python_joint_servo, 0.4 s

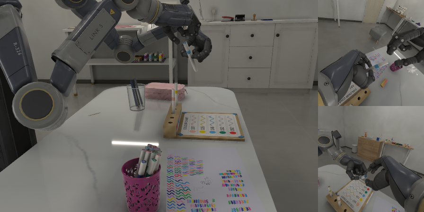R joints 23 37 -51 114 32 -64 38, 493 42 335, 18 61 -77, 89 23 39, 26, tips 15 27 124, 24 67 125, 6 67 125, -10 40 66, -21 39 60. L joints 43 46 -50 83 86 -79 17, 510 90 264, -39 -72 -57, -91 39 13, 1, tips 15 -35 106, 18 -56 109, 7 -45 64, -10 -42 57, -22 -41 52. Torso joints 378. Base. Camera 550 -766 404, -16 93 -33, 99 15 -3
right.servo_j([0.407, 0.639, -0.883, 1.987, 0.556, -1.124, 0.666])
right.gripper.move(0.026)
right.move_thumb(0.015, 0.027, 0.124)
right.move_index(0.024, 0.067, 0.125)
right.move_middle(0.006, 0.067, 0.125)
right.move_ring(-0.010, 0.040, 0.066)
right.move_little(-0.021, 0.039, 0.060)
left.servo_j([0.748, 0.807, -0.881, 1.441, 1.497, -1.386, 0.297])
left.gripper.move(0.001)
left.move_thumb(0.015, -0.035, 0.106)
left.move_index(0.018, -0.056, 0.109)
left.move_middle(0.007, -0.045, 0.064)
left.move_ring(-0.010, -0.042, 0.057)
left.move_little(-0.022, -0.041, 0.052)
torso.move(0.378)
base.move(0.000, 0.000, 0.000)

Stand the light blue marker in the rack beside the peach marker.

right.servo_j([0.345, 0.551, -0.938, 2.003, 0.300, -1.067, 0.727])
right.move_thumb(0.015, 0.026, 0.124)
right.move_middle(0.007, 0.068, 0.125)
left.gripper.move(0.000)
left.move_thumb(0.016, -0.039, 0.104)
left.move_index(0.020, -0.051, 0.106)
